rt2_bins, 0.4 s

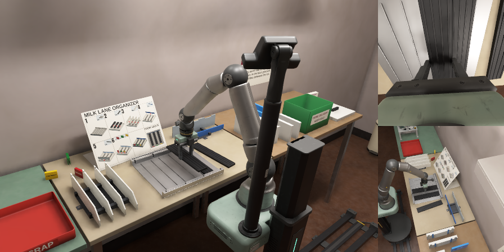R 460 57 72, -3 0 -100, -2 -100 0, 55. Base. Camera -598 903 917, 70 -56 -45, -61 -79 5

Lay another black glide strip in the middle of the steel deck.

0 132 162 121 128 128 128 150 128 128 128
